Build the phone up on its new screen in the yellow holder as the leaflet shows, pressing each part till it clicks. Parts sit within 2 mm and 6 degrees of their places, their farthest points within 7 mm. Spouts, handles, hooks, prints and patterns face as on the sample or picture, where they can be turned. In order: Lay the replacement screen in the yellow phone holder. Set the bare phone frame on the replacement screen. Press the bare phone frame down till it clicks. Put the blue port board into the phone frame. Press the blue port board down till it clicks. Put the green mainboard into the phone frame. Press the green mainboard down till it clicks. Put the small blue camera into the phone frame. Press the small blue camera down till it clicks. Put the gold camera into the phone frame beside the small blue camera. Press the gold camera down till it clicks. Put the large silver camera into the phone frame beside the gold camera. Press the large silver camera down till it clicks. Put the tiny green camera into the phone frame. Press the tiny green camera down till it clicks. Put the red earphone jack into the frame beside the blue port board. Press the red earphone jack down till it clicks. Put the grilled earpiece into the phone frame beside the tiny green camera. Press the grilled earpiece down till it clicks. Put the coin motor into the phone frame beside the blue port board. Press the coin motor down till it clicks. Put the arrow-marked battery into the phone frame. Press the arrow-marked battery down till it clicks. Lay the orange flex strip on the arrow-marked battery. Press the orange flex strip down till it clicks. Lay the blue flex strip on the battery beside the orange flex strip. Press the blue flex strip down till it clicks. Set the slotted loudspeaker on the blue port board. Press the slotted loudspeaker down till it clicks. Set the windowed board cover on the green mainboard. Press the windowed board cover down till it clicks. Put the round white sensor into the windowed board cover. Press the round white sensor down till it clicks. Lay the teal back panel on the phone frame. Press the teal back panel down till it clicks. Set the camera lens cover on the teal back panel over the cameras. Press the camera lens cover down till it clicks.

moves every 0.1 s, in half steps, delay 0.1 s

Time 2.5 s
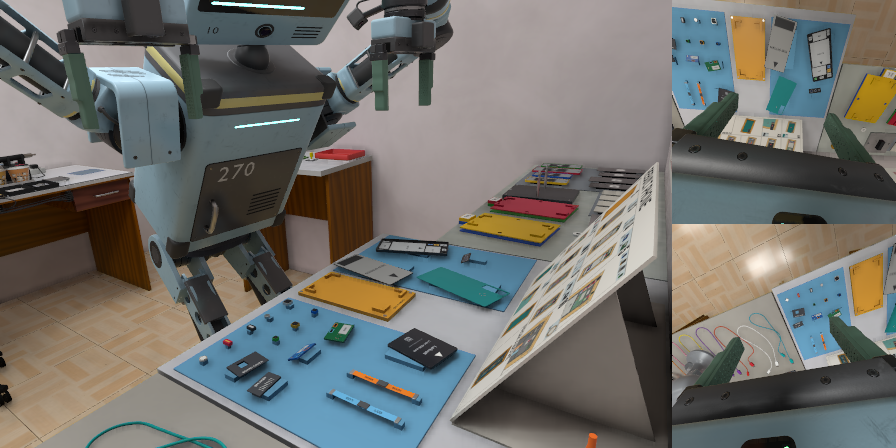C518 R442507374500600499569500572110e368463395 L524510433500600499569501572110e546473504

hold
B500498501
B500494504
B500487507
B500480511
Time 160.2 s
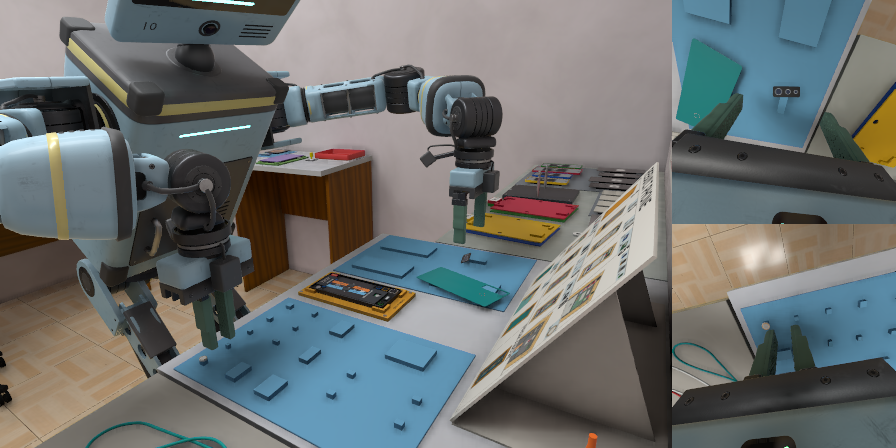C518 R451580369501600499558500582019e381516336 L557572445500600499557501582099e537506518

R490506493
R496502498
hold
hold
hold
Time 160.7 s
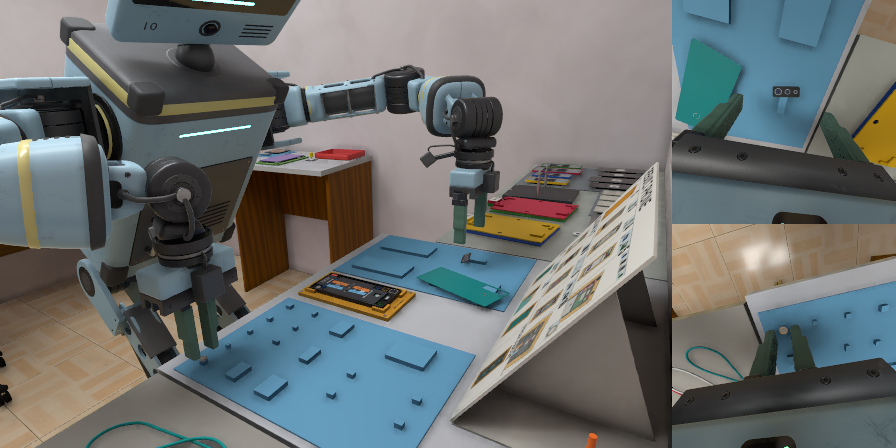C518 R449581368500600499558501582019e380516336 L557572445500600499557501582099e537506518

R501508498
R501514498
R501514498
R500510500
R500506500
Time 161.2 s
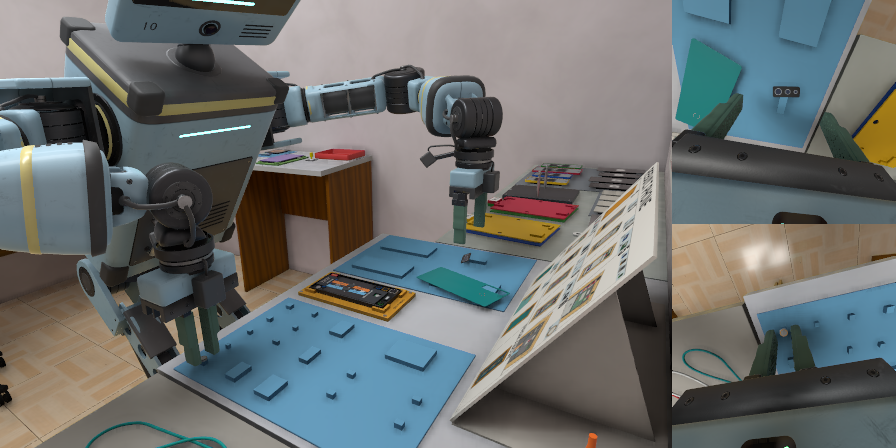C518 R449584368500600499558501582019e380518336 L557572445500600499557501582099e537506518

hold
hold
R500500500500500500490
hold
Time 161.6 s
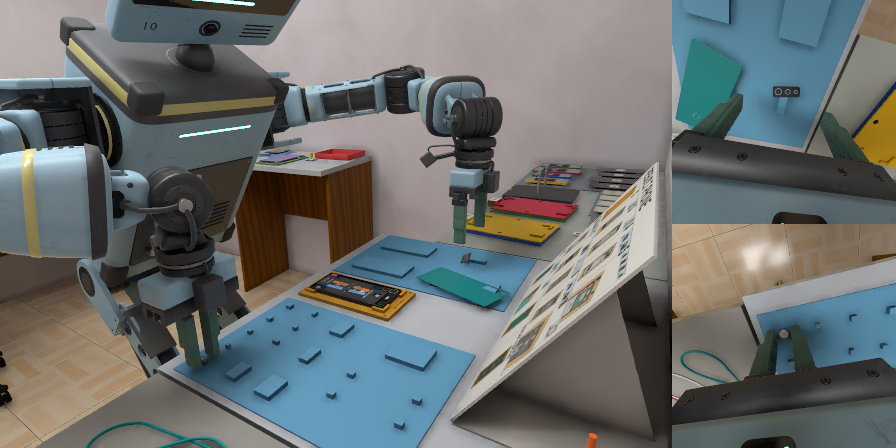C518 R449584368500600499558501582016e380518337 L557572445500600499557501582099e537506518

hold
R500500500500500500497
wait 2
R500490500e500488500
R504482502
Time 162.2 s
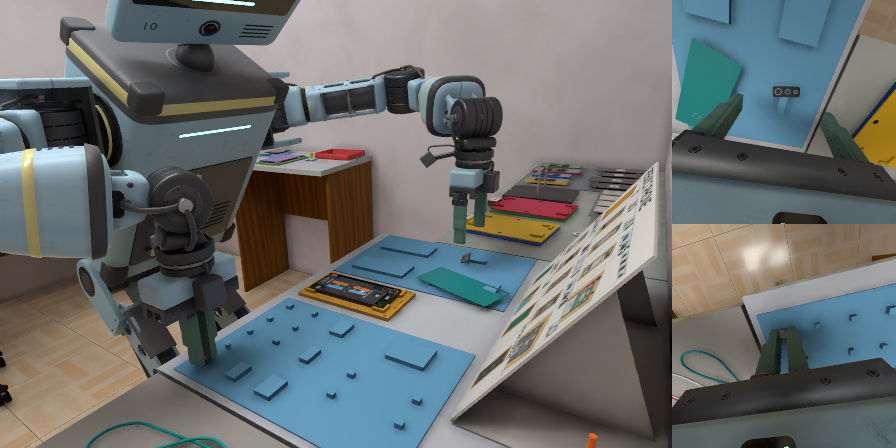C518 R449584368500600499558501582010e380518337 L557572445500600499557501582099e537506518

R517480511
R533486523
R555490533
R569492545
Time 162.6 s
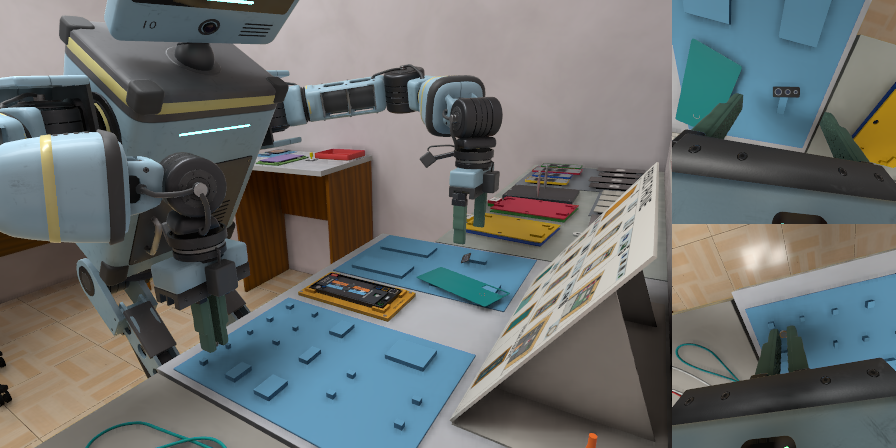C518 R454580371500600499558501582010e384516337 L557572445500600500557501582099e537506518

R579494552e598494514
R586496556
R591496556
R590496557
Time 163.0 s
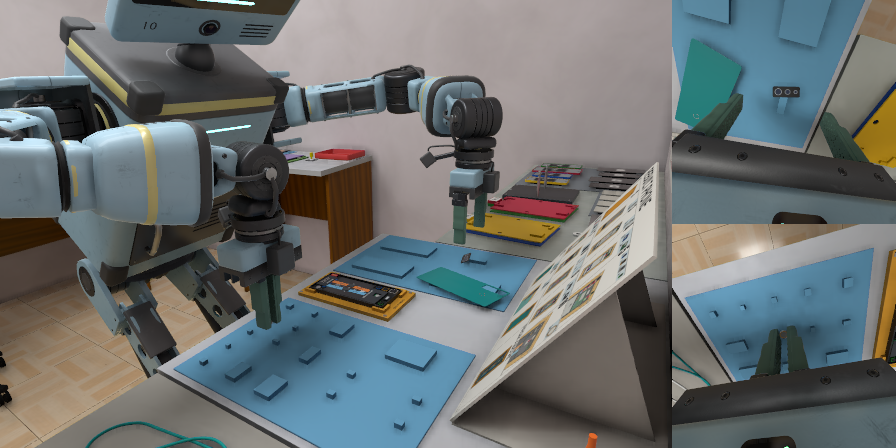C518 R474579383500600499558501582010e411515342 L557572445500600500557501582099e537506518

R588500556
R588500556e591500551
R588502556e585500555
R586504556e581504562
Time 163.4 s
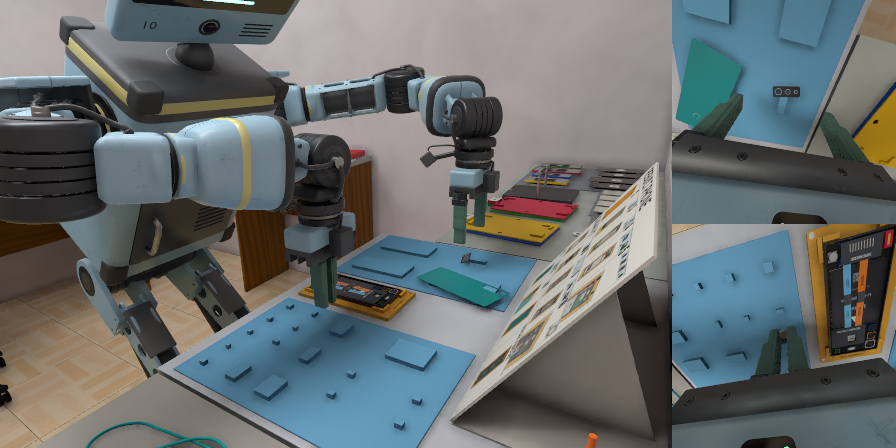C518 R494579395500600499558501582010e431516353 L558572445500600499557501582099e537506518

R579506552e570508561
R568506542e556506554
R544512528
R526510515
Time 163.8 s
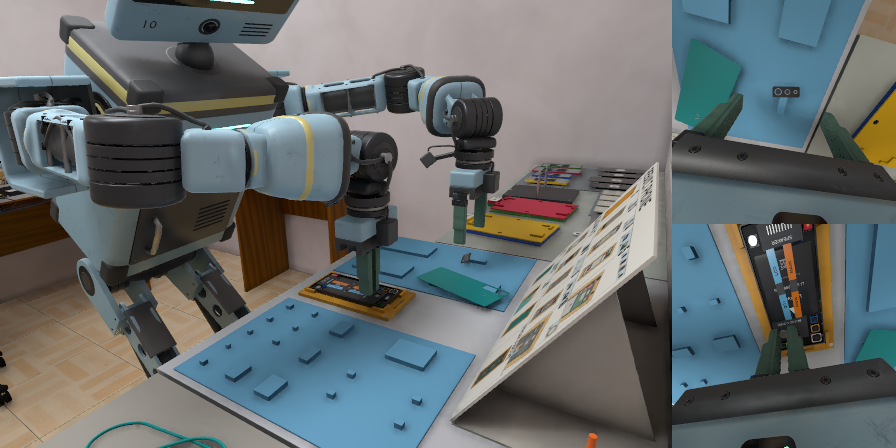C518 R508581405500600499558501582010e444518364 L558572445500600500557501582099e537506518

R513506506
hold
hold
hold
R498504499
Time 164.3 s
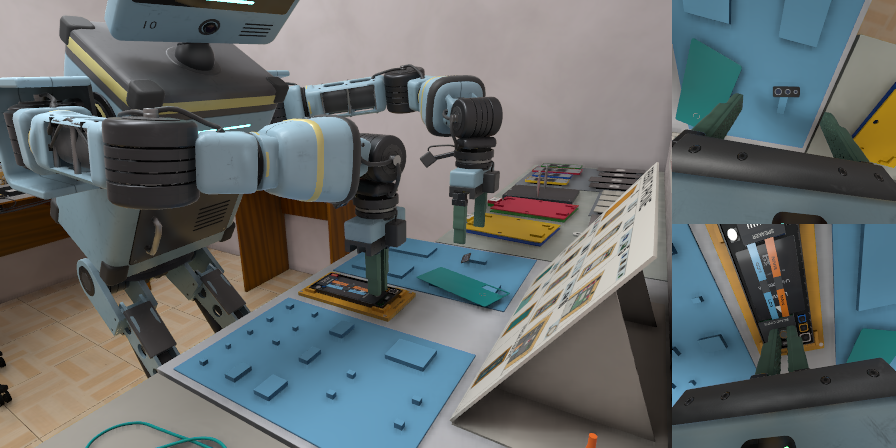C518 R510581405500600499558501582010e445518366 L557572445500600499557501582099e537506518

R498506499
R498508499
R500506500
hold
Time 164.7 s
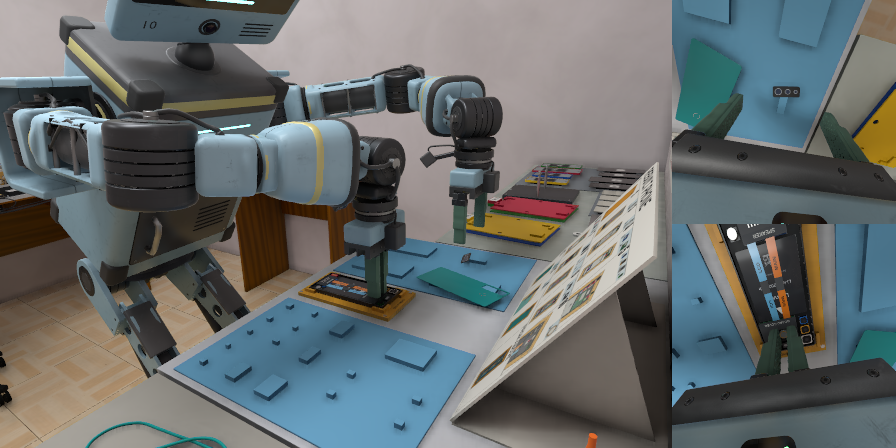C518 R510583405500600499558501582010e445519366 L557572445500600499557501582099e537506518

R500500500500498500505
R500500500
hold
hold
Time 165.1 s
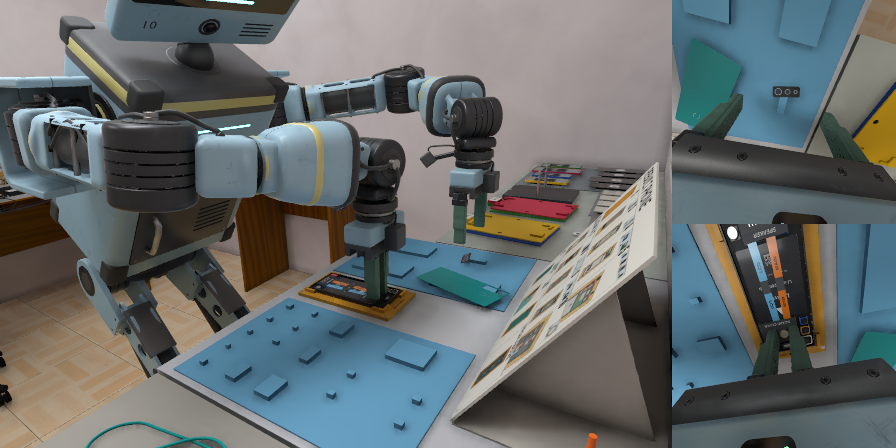C518 R510583405500600499557501582015e445519366 L557572445500600499557501582099e537506518

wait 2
R500496500
R500492500500500500485
hold
R499498502
hold
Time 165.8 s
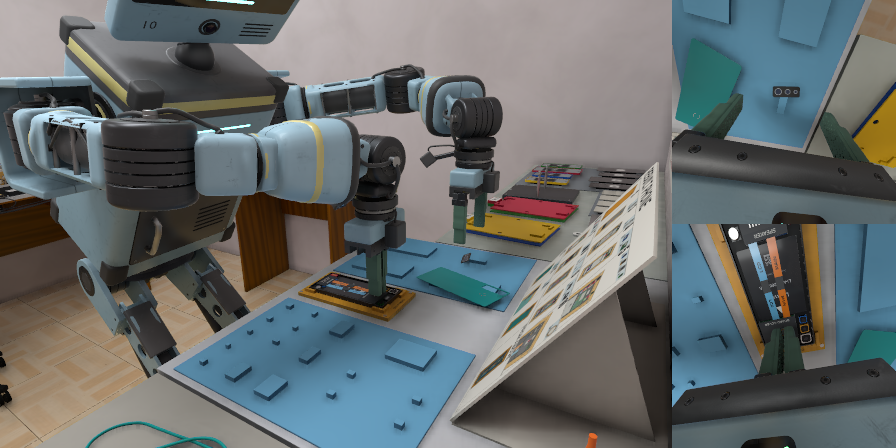C518 R510582405500600499557501582000e445519366 L557572445500600499557501582099e537506518

hold
R500504500
R500508500
R500508500
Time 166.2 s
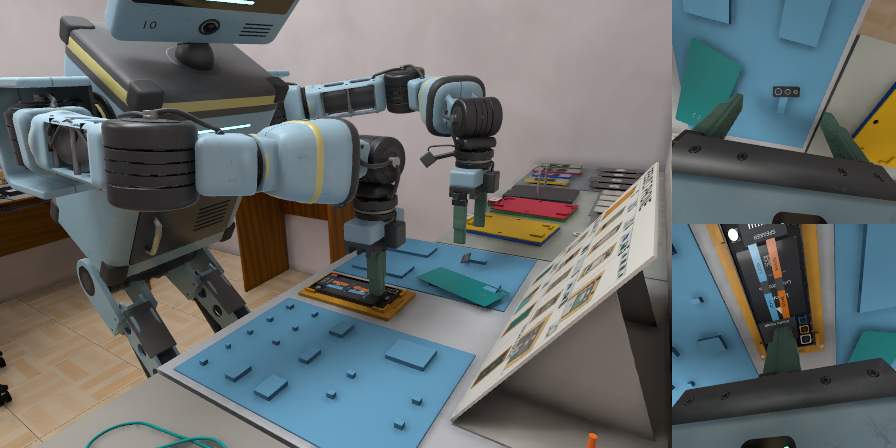C518 R510582406500600499557501582000e445519366 L557572445500600499557501582099e537506518

hold
hold
R498514499
R496524500
R494532499
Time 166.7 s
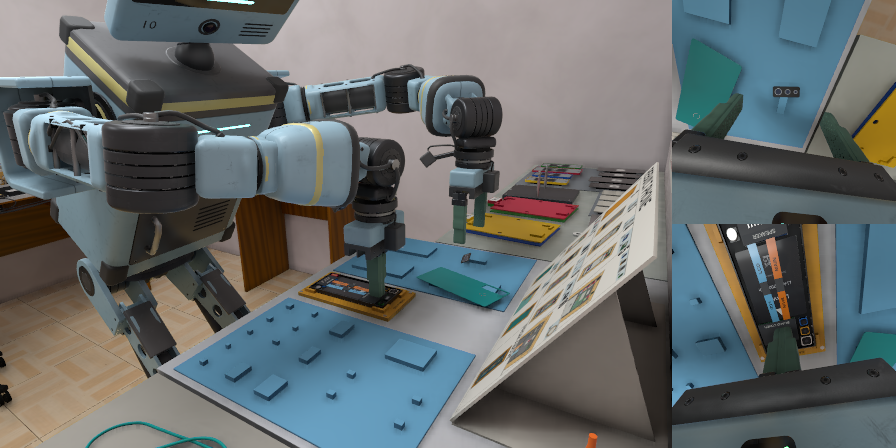C518 R510583406501600499557501582000e445519366 L557572445500600499557501582099e537506518

R494540499502500501500
R494542499
R494540499
R496524500
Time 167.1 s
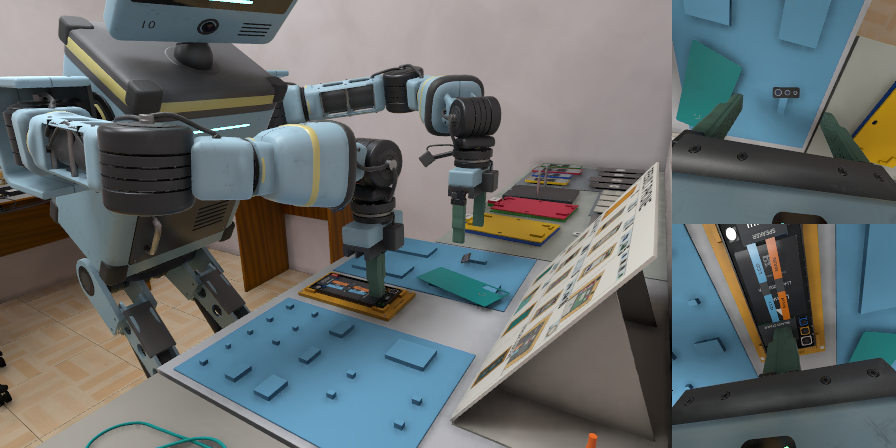C518 R510583406502600499557500582000e445520365 L557572445500600499557501582099e537506518

R498508499
R500504500
hold
hold
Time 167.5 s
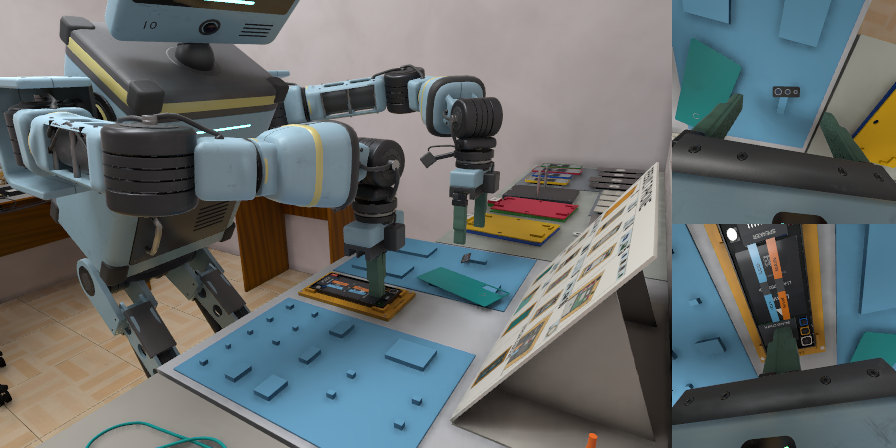C518 R509583406501600499557500582000e445520365 L557572445500600499557501582099e537506518

hold
hold
R500496500e502490501 L496500485500508500497
R497488496 L488502465500516500500
R486478487 L478510436500522500500
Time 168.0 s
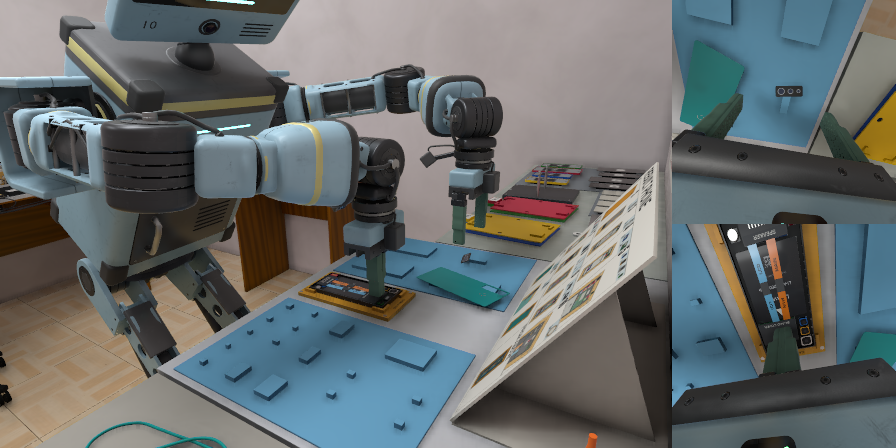C518 R510582406501600499557500582000e445519365 L557572443499600499560501580096e537506517

R472474475500502500540 L468518411500526500500
R457470461500502500540 L464528400501528498500
R443466448500500500540 L468536406501526498500
R431462440500500500540e429474441 L478536436498520499500
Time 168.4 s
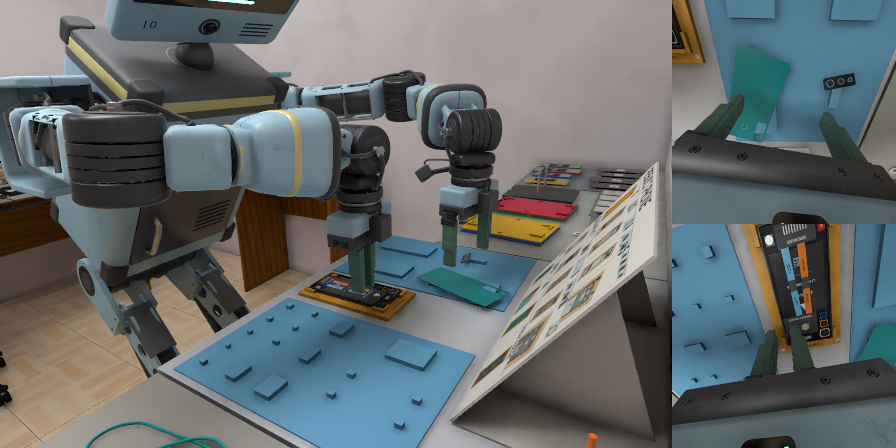C518 R502576399501600499558500582025e439516359 L550577424500600500575500567096e534509501

R425460434499500502540e420474441 L488530465498514499500
R423462434499500502540e418476449 L496518489500508500500
R423464434500500500539
R422464433
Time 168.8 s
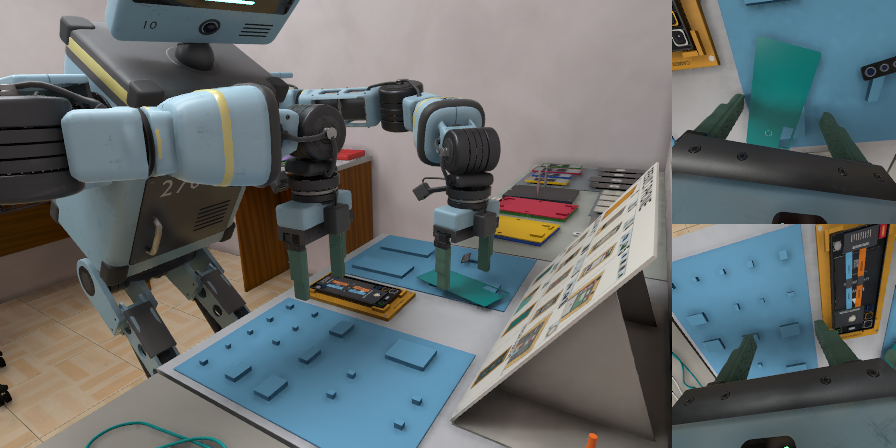C518 R484567384501600499558500582089e418510345 L548581417500600500580500559096e531513491

R422470433501500503500
R430474439
R439480448
R458490464e445490489
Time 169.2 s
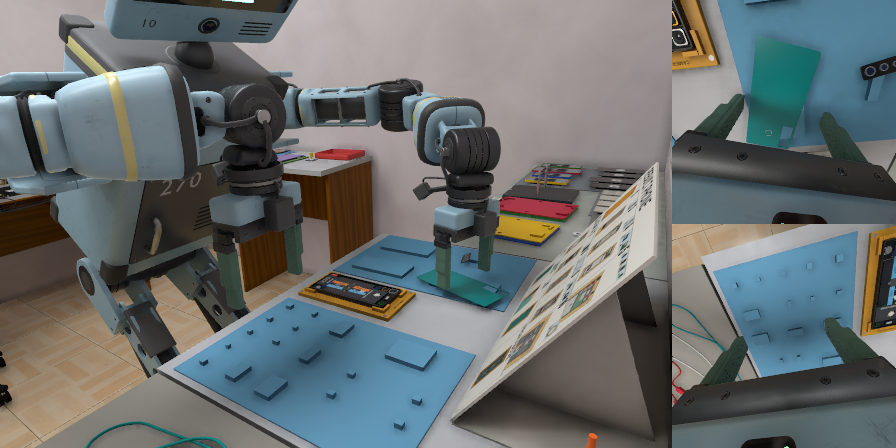C518 R468561371501600500558500582100e398509338 L548582418500600500580500559096e531513491

R477500480e471494495
R491502491
R497502496
hold
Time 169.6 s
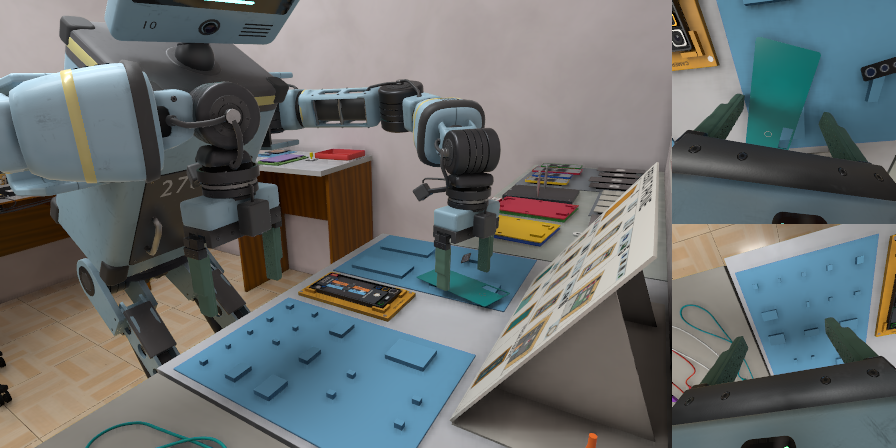C518 R465561368500600500558500582100e394508338 L548582418500600500580500559096e531514491

hold
hold
L501508498
L501514498498500499500
L501514498
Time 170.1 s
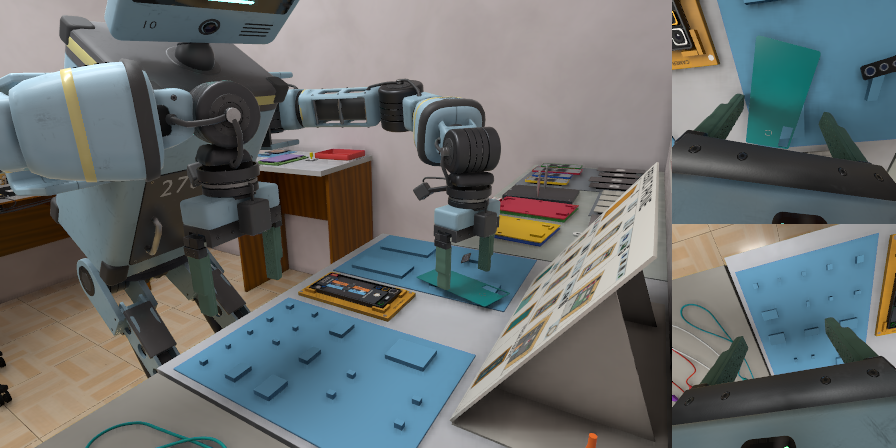C518 R465561368500600500558500582100e394508338 L548582417500600500580500560096e531514491

L500512500
hold
L500502500
hold
